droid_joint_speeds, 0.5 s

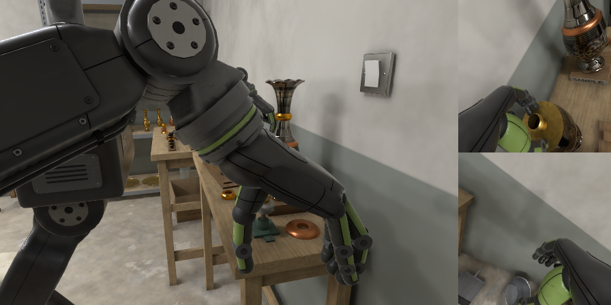R joints 105 115 -81 140 -98 79 -146, 287 -413 245, 0 0 -100, 99 -17 0, 69, tips 15 5 125, 21 89 126, 4 89 125, -12 90 122, -27 89 109. L joints 81 66 -75 80 103 -65 -29, 540 371 184, -2 0 -100, -76 65 1, 48, tips 15 -15 124, 24 -80 125, 6 -76 124, -10 -40 62, -22 -40 55. Torso joints 448. Base. Camera 178 -633 429, 22 93 -30, 97 -23 -2

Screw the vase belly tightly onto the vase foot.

[0.00, 0.00, 0.00, 0.00, 0.00, 0.00, 0.00, 0.28, 0.000, 0.000, 0.000, 0.000, 0.000, 0.000, 0.000, 0.000, 0.000, 0.000, 0.000, 0.000, 0.000, 0.000, 0.000, 0.16, 0.02, -0.23, 0.58, -1.26, -0.18, 2.44, 0.54, 0.000, -0.001, -0.002, 0.000, 0.011, 0.002, 0.000, 0.000, 0.000, 0.000, 0.000, 0.004, 0.000, 0.001, 0.005, 0.000, 0.000, 0.000, 0.000]
